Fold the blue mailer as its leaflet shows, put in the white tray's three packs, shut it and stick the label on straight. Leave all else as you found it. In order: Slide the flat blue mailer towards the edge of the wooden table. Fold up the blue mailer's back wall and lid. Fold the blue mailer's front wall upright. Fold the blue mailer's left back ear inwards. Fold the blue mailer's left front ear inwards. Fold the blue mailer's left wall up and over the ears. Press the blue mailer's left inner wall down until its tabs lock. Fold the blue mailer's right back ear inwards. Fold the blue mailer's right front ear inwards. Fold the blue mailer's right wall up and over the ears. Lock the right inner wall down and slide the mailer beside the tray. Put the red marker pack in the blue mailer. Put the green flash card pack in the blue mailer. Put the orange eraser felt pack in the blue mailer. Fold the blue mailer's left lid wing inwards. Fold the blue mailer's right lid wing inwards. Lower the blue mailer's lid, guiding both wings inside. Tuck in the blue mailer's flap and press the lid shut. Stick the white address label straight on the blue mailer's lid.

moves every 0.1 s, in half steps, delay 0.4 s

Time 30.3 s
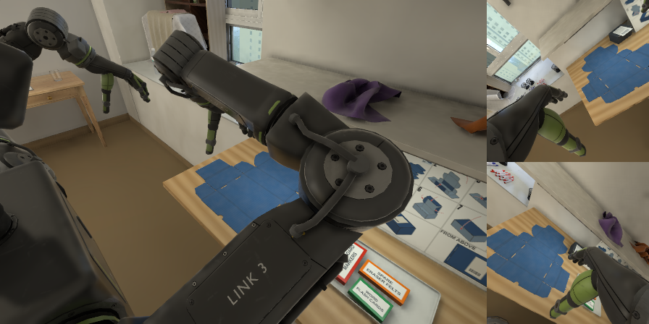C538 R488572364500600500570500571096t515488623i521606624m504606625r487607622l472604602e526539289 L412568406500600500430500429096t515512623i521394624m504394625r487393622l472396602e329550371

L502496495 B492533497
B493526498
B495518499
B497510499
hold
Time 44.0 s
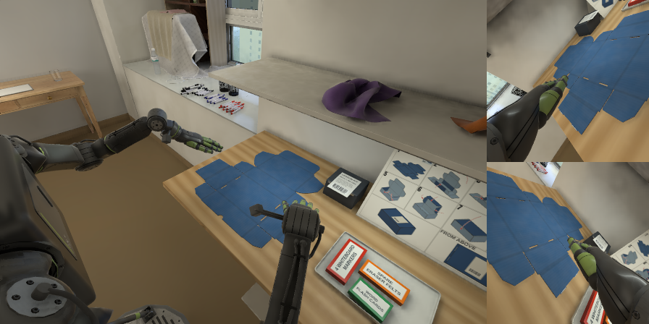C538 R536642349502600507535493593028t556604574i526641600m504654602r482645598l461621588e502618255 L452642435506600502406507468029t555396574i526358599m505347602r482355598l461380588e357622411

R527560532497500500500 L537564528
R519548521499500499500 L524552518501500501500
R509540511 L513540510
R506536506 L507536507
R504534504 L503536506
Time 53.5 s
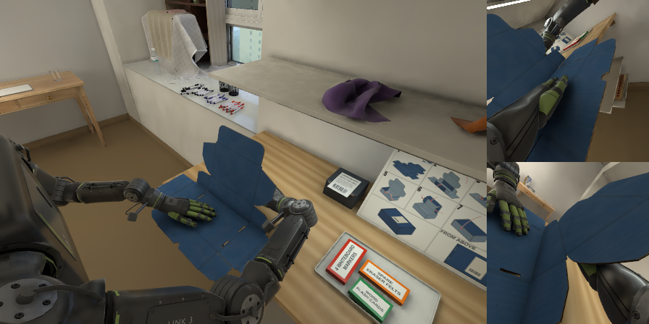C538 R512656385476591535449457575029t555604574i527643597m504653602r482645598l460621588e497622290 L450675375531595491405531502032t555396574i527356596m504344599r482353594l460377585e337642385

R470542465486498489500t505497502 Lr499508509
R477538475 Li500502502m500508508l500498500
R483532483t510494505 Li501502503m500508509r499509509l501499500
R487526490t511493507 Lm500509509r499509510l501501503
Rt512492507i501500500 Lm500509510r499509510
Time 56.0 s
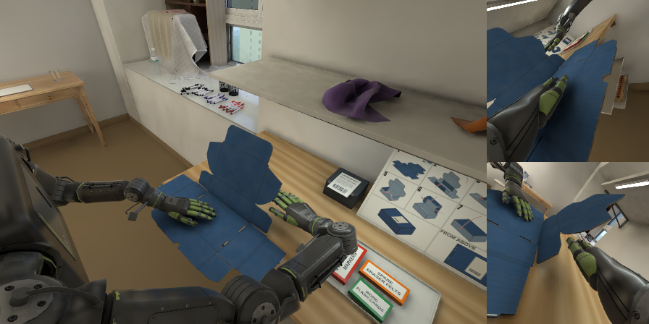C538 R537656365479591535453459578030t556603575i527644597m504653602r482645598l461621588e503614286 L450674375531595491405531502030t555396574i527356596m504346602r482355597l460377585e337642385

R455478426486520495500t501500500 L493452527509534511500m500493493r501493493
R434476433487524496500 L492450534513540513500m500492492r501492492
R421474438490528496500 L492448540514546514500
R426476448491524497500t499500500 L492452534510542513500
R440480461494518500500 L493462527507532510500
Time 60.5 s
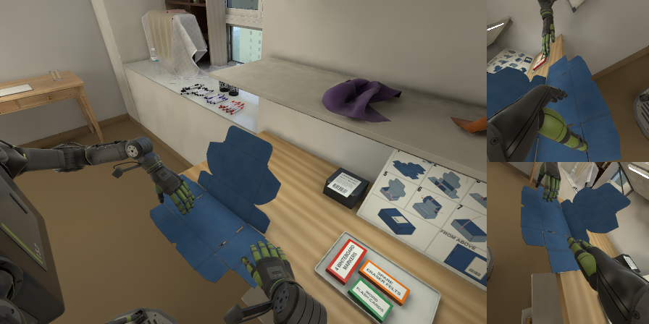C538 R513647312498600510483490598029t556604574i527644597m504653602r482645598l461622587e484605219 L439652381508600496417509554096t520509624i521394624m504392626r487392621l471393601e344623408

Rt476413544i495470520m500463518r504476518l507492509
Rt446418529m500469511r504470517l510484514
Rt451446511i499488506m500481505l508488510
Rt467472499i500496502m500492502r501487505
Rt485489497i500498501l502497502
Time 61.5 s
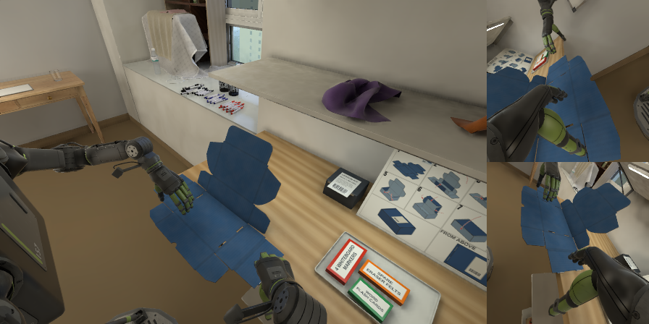C538 R513647312498600510483490598096t517489623i521606624m504607626r487607622l472605601e484605219 L439652381508600496417509554096t515512623i521394624m505393625r487393622l472395602e344623408

hold
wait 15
R476498506506504500500t500511501i500484501m500488499r500488500l501491504 L517494505504504501500t500490502i500510502m499512500r500512500l500509505
R450496511513508501500 L539490511509506502500
R423496517521512500500t500513501i500487501m500489500r500489500l500493504 L566490519510510504500i500508501m500511500r500511500l500509504
R404496524527514500500t500512500i500488500m499487500r500489500l500492503 L583494524513512504500t500495500i500504500
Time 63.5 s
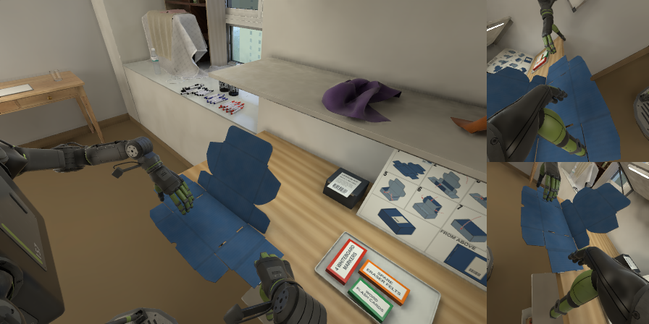C538 R513647312498600510483490598096t515488623i521606624m504607626r487607622l472604602e484605219 L439652381508600496417509554096t515512623i521394624m505393625r487393622l472395602e344623408

R392498527528516501500t500513500i500488500m499488500r500489500l500482503 L581512524511508502500i500503500m500503500l500502501
R388496529531516501500t500512500i500490500m500488500r500489500l500483502e472496472 L565532521507504501500t500497500i500503500r500501500
R383494532533516502500t500511500i500495500m500488500r500488500l500493500e441566476 L540540515t500499500i500501500
R384498533533516502500t500508500i500495500m500495500r500494500l500497500e400628486 L517536508t500491501i500504501m500503500
R394516534535516500500t500502500m500495500r500495500e368644497 L504534501t500499500i501500500m500501500
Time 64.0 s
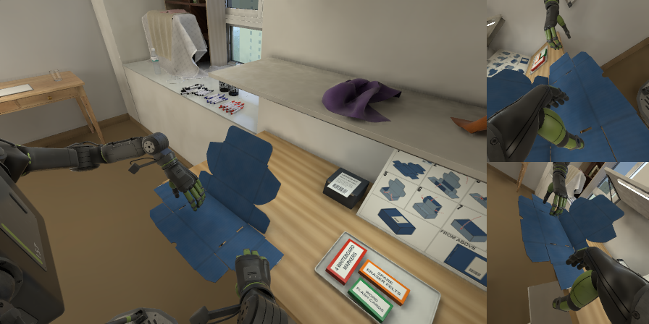C538 R498647316500597524491476597072t515503625i521588626m504592625r487592622l472594607e479599210 L452651386505600503420502561082t515502625i521405626m504406626r487406622l472406607e360621408

R403538539540516498500t500503500r500497500e353628511 L499532501t500492500i500503500m500502500
R419560545541512496500t500503500i500497500e367598523 L496530502t500487500i500505500m500503500
R435572552539510495500t500502500i500499500e404570532 Lt500487500
R461562556530508497500 L497530503t501490500m500501500
R483540558518502498500i500501500 Lt501493500i500504500m500499500
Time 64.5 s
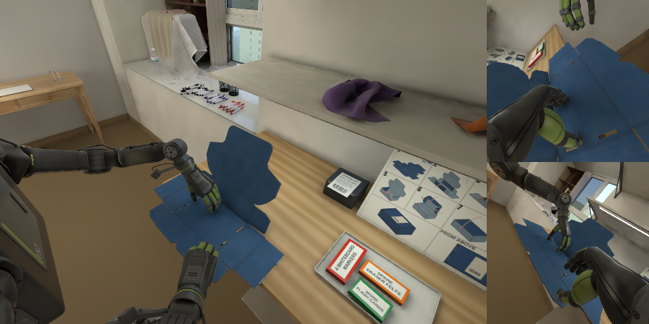C538 R469647325504585552506448585043t515518624i521575626m504577625r487578622l472578609e458619205 L463659389505600506422500562073t516497625i521409626m504409625r487407622l472406608e370623405

R506510554513500498500 Lt500495501i500503500m500498500
R518484546 Lt500496501i500502500m500498500
R519456533496504502500 L496530502t500496501i500501500m500498500
R515438522486506504500e455528535 Lt500497500
R518432524480506504500e455536556 Li500499500
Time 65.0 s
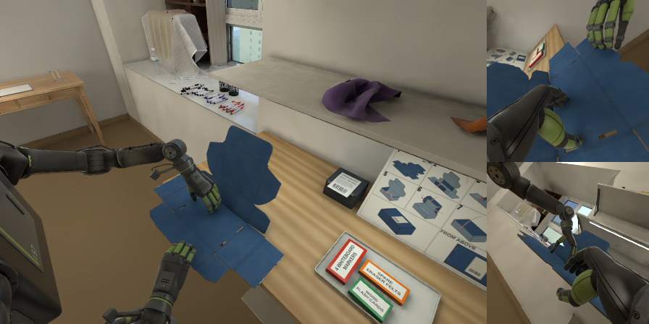C538 R454661340512565575510424565039t515519625i521574626m504575625r487575622l472577609e436639214 L463659389505600506421500562073t515498624i521409626m504412625r487407622l472406608e370623405

R527436535476506503500e478542585 Lt500497500
R539448546471508506500t499506499e506544613 Li500501500m500503499r500509500l500508502
R548462554466508507500t499508499 Lm500503500
R551480560465508509500t498510499 Li501500500
R552498562462506509500t498511499e593496615
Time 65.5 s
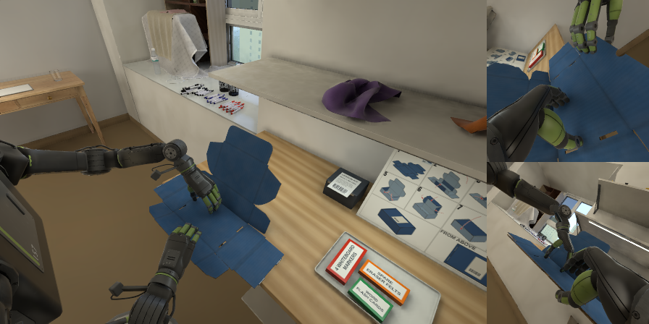C538 R458650348514570570514428568045t516514625i521574626m504575625r487575622l472577609e430647226 L463659389505600506422500562075t515499624i521410625m504409625r487407622l472406608e370623405

R550516558464504508500t498511499e605480586
R548530551469504507500t499510499e580476569
R538536542475502507500t499509499
R527534533480500504500t499508499e537482536
R520524520490500502500e528486514
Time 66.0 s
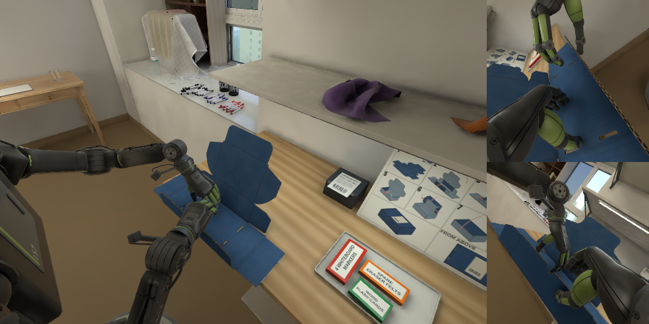C538 R468643360511589545523454586043t515516624i521574626m504575625r487575622l472577609e442653258 L463659389505600506421500562074t515499624i520410625m504412625r487416622l472414610e370623405

R513518509494500500500t498505500i500505500m500505500r500505500l500505500
R499506504490504502500t497492500i500517500m500517500r500517500l500515499
R484490499486508504500t496489500r500514500e513490522
R475490486483512504500t497487500r500510499e521488513
R473500473482512502500t499490500i500505500l501503499e513492504
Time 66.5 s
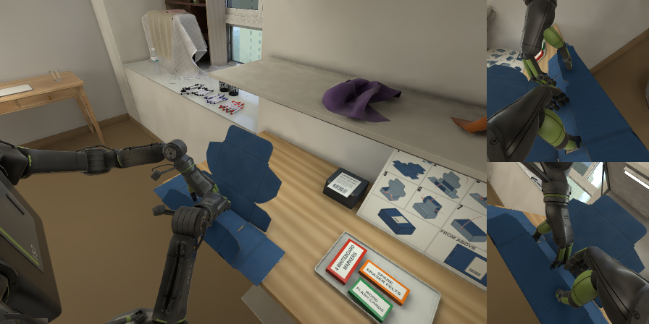C538 R475648368507596525526474593043t516516624i521574626m504575625r487575622l472577609e457648271 L463659389505600507421500562074t515499624i520409625m504412625r487416622l472414610e370623405

R482506478487508502500t500493500
R494502492
hold
Rt500500499
Rt500501499
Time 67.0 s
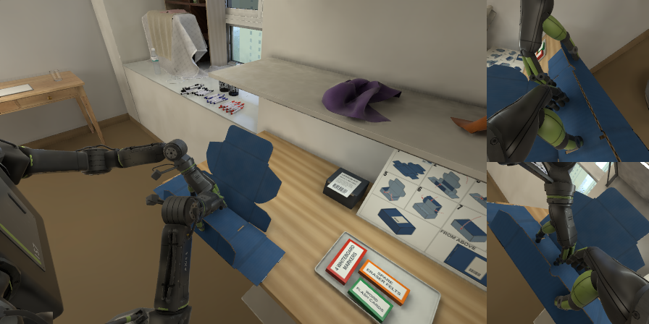C538 R471647365506599511534487593072t513503625i521591626m504591625r487591621l472592608e460646275 L463659389505600506421500562074t516499624i521409625m504412625r487416622l472414610e370623405

Rt501502500
R501500501t501503500
R502502504
Rt500504500
Rt500504501
hold
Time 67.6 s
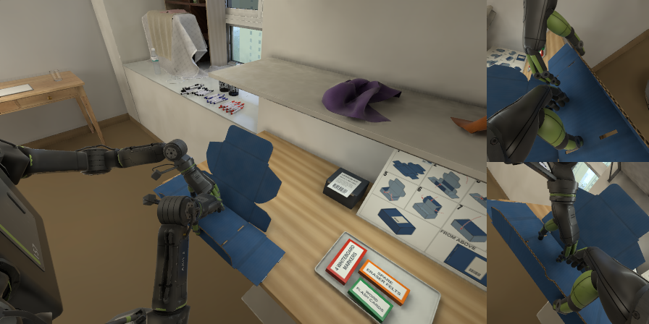C538 R470647364505599510535489593077t514499624i521592626m504591625r487591621l473593608e459646275 L463659389505600506421500562074t516499624i521410625m504412625r487416622l472414610e370623405

Rt501504501
R501508499496500502500
R503526494487500502500t501505500
R502540491482498502500
R502544491483498504500
R503544494486500504500t499501500
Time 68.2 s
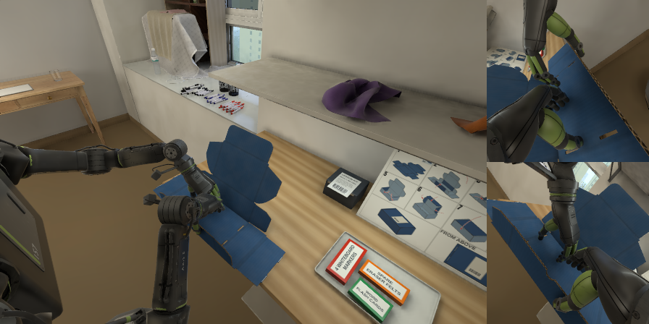C538 R470647364505599509535490593075t515501624i521592626m504591625r487591621l473593608e459646275 L463659389505600506421500562074t516499624i521410625m504412625r487416622l472414610e370623405

R503540500t499500500
R503530503t499499500 L490520502r500499500l500499500
L486498501t499499501i501499501m500498500r500496500l500496499
Rt500498500i501503499 L475474510494498497500t500501500i501498501m500496500r500492500l501495499
L462450530491490486500t500503500m500495500r500491500l500492498
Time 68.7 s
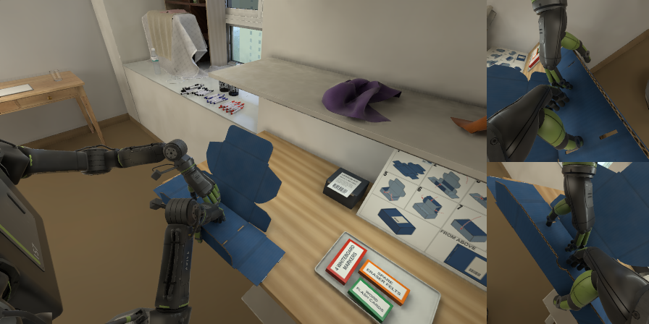C538 R470657362502600496534503594071t515505624i521591626m504591625r487591621l473593608e459646275 L463659389505600506421500562074t516499624i520410625m504412625r487416622l472414610e370623405

L445446550486480477500t500490500i500511500m500511500r500511500l500511500
Rt499499500i500505500 L434458564481472470500t500488500i500511500m500512500r500511500
Ri500506501 L429470573477468466500t500489500i500510500m500512500r500511499l500513500
L426474576477466463500t500490500i500511500m500512500r500512500l500511500
Ri501507500 L434480580478468464500t500490500i500512500m500512500r500512500l500513500
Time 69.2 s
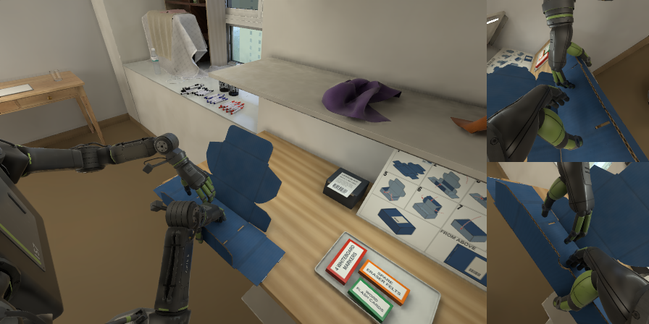C538 R470658362503600499534500594071t515503624i521588625m504591625r487591621l473593608e459647274 L457652393511599502418508557077t515499624i521407626m504408625r487408622l472407608e363622407

Rt500500501i501508500 L453492592480474469500t500490500i500513500m500512500r500512500
L484508599483482477500t500490500i500512500m500506500r500506500
Rt501500500i502508499 L531532595491500492500t500489500i500507500m500506500r500505500
Rt501501500i501502500r500495500l500495502 L567548584499514504500t500499499i500503499m500502499
Rt501507500i501498500m500498500 L581550565502516510500t501490497i500507498m500506499r500503500
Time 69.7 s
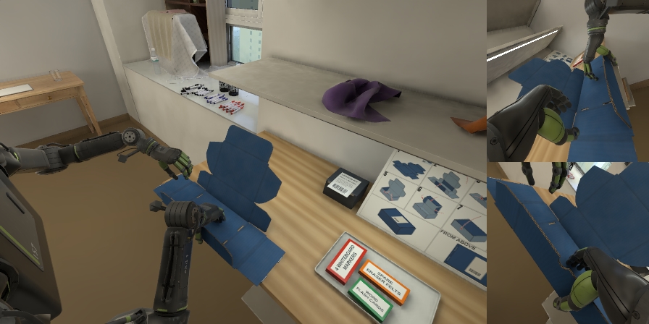C538 R470658362503600499534499594073t514502624i520589626m504592625r487591621l473593608e459647273 L439644413543590491414544527038t515481625i521427626m504429626r487430622l472432609e330622405

Ri500497500 L574540537503512508500t500498499i500503499m500501499
Rt500507500i500497500m500498500r500497500l500497500 L557524500502508504500t501489498i500506499m500502500
R500524494t500506500i500496500m500497500r500496500l500496500 L538510478t502484496i499508498m501503499
Rt500504500i500497500r500496500 L519502482t502482494i499509497m501504498
Rt500503500i500498501 Lt499507503i500494502m500499501
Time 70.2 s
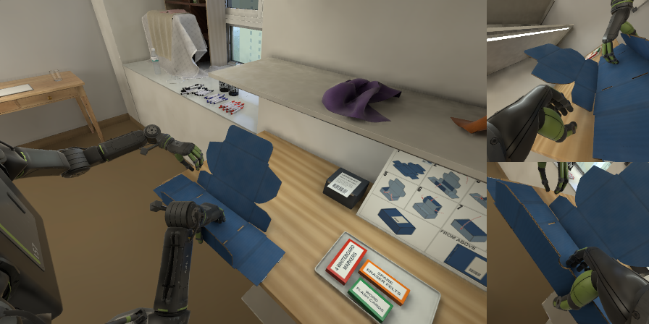C538 R470658362503600500534499594069t515505625i521587625m504590625r487587621l473589609e459647273 L450654434546588484417548528016t515469623i521439625m504438625r487437622l472435609e348625406

Rt500501500
Rt500501500i500499501 Lt499512504
Rt500501500m500499500 Li500498500
Rt500500499
L503498500
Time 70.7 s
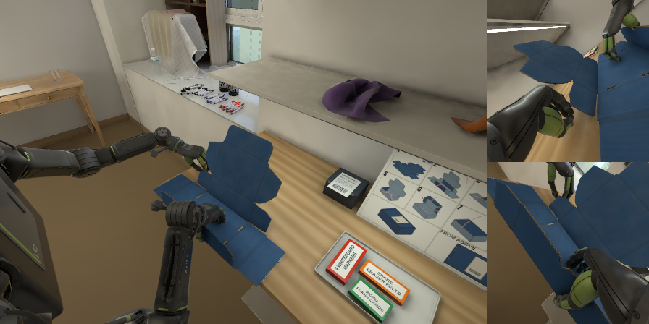C538 R470658363503600500534499594066t515506625i521586625m504589625r487583621l473585609e459647273 L457656432544588483417547530005t516460622i521442624m504439624r487437622l472435609e358625405

Ri501500500
hold
Rt500500501 L503500497
Rm500500501
hold
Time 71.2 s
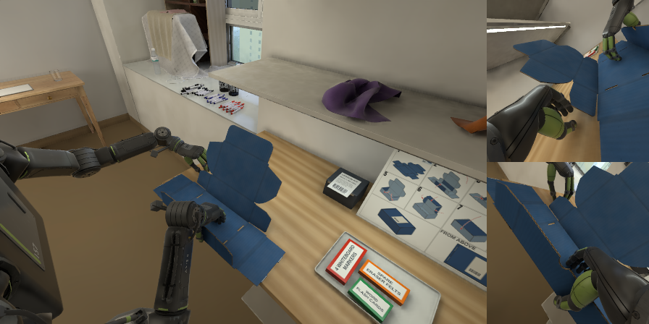C538 R470658363503600500534499594067t515505624i520586625m504588625r487582621l473585609e459647273 L457656432544588483417547530016t515468625i521438625m504438625r487437622l472435609e358625406

L489494488
Ri500500501 L475490474
L464484459
L463480443e430504497
L475478432500500503500
L493476427500500506500
